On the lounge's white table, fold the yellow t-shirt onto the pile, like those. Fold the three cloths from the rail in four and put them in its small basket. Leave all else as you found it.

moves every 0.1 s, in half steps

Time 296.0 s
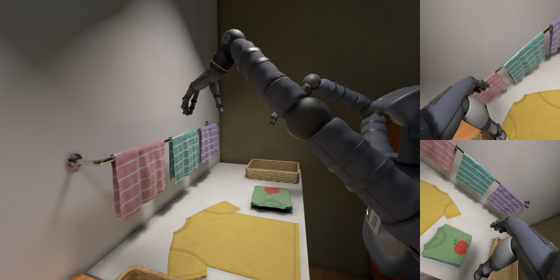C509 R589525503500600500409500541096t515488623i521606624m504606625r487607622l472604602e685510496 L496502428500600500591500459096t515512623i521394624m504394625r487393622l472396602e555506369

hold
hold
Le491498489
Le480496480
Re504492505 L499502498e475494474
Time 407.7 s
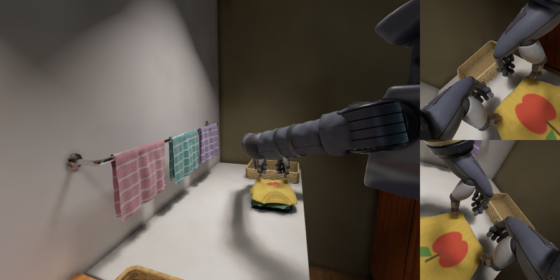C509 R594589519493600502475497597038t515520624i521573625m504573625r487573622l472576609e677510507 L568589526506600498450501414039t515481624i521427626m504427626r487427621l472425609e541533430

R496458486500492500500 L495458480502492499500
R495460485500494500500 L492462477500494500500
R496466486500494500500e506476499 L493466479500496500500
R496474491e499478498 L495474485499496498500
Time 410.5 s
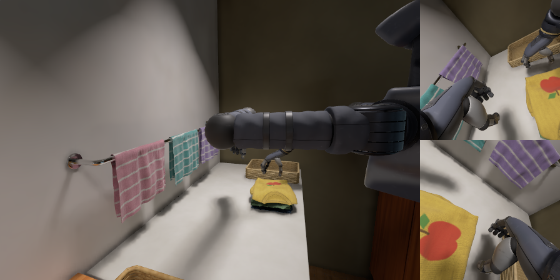C509 R584595532500600500412500548071t515504624i521590625m504590625r487590622l473590609e676512507 L534555490496599513515514402038t515480624i521427626m504427626r487427621l472425609e508514385

R497532499501484502500 L446472443512472501500
R500540496500486500500t500497500i500502500m500502500r500502500l499504498 L448480443512472501500
R499534498500486500500 L452480447510476502500
R499530498500488500500i500501500m500502500r501502500l500502499 L457484454507480501500
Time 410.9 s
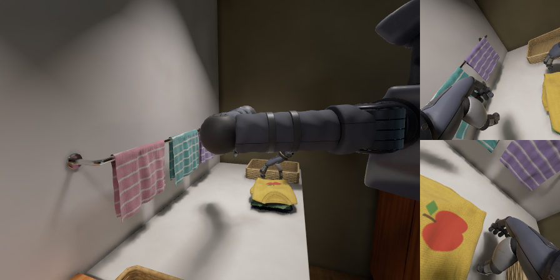C509 R583603532500600500408500538076t515501624i521592625m504592625r487593622l472594607e674516507 L523549478491597521534523409038t515480624i521427626m504427626r487427621l472425609e506513370

R501522497500492500500m500501500l501499501 L466488465507484501500
R502514499500494500500 L478492475504490500500
R500508500l500499501 L490496487
Rl500501500 L498498496500498500500
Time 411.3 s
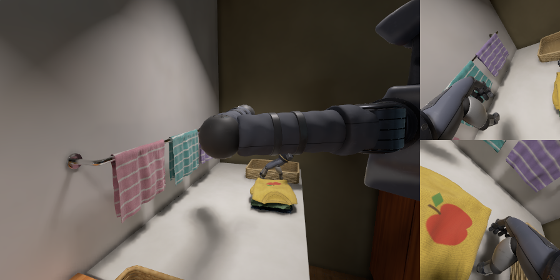C509 R583606531500600500406500533077t515500624i521593625m504593625r488594622l473593608e674519507 L517547472489597524541526413038t515480624i521427626m504427626r487427621l472425609e506513363

hold
hold
R500498496
R499498492
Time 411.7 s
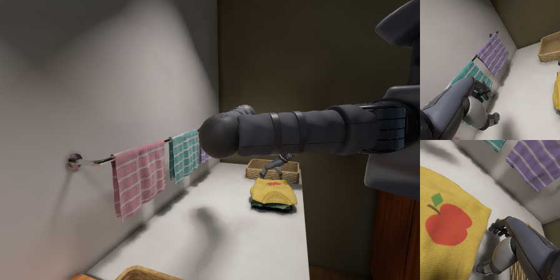C509 R583606531500600500406500534077t515500624i521593625m504593625r488594622l473595607e674519507 L518547472489597524542526413038t515480624i521427626m504427626r487427621l472425609e506513363

R498500490
R497500488
R497500488
R496500486
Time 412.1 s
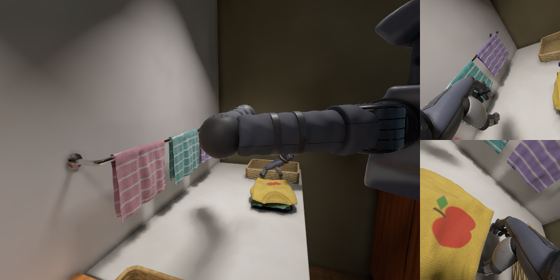C509 R583606529500600500406500534077t515500624i521593625m504593625r488594622l473595607e674519507 L518547472489597524542526413038t515480624i521427626m504427626r487427621l472425609e506513363

R496500486
R496500486
R497500488
R497500488
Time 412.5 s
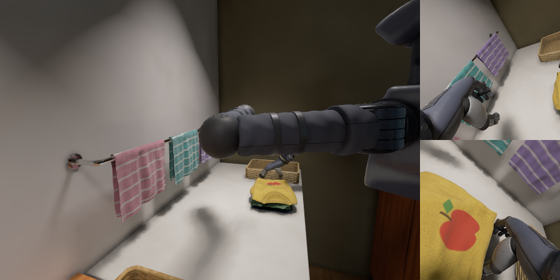C509 R582606526500600500406500534077t515500624i521593625m504593625r488594622l473595607e673519507 L518547472489597524542526413038t515480624i521427626m504427626r487427621l472425609e506513363

R496498486e496492500
R496500486
R497500488
R498500490
